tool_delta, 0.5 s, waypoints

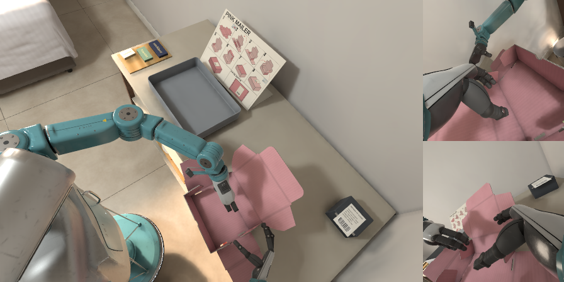R 212 842 67, -46 17 87, 88 -3 47, 96, tips 15 -12 123, 21 106 124, 4 106 125. L 126 843 193, 18 98 7, -47 2 88, 64, tips 15 -7 124, 21 -86 125, 4 -86 126. Base. Camera 1767, 8 89 45, 100 -9 0

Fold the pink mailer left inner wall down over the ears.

R500500500500500500500t500501500i500500500m500499500 L516492607500499500501t500500500i500500500m500500500 B500500500
